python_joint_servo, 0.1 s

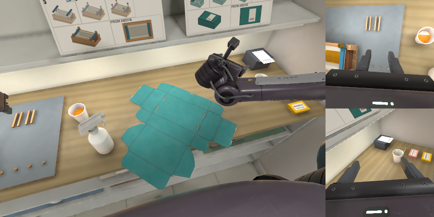R joints 89 65 -119 116 53 -106 -111, 533 -416 266, 50 -79 -34, -84 -54 0, 96. L joints 126 67 -121 110 -77 -15 -53, 532 385 258, 43 25 -87, 2 -96 -26, 39. Torso joints 812. Base. Head -16 54. Camera 126 -22 653, 56 -16 -81, -28 -96 0
right.servo_j([1.548, 1.140, -2.073, 2.030, 0.928, -1.855, -1.946])
right.gripper.move(0.096)
left.servo_j([2.196, 1.171, -2.120, 1.923, -1.345, -0.257, -0.919])
left.gripper.move(0.039)
torso.move(0.812)
base.move(0.000, 0.000, 0.000)
head.move(-0.280, 0.939)

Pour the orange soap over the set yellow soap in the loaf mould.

right.servo_j([1.549, 1.139, -2.074, 2.030, 0.927, -1.856, -1.944])
left.servo_j([2.196, 1.172, -2.120, 1.923, -1.344, -0.257, -0.920])
base.move(-0.005, 0.053, -0.002)
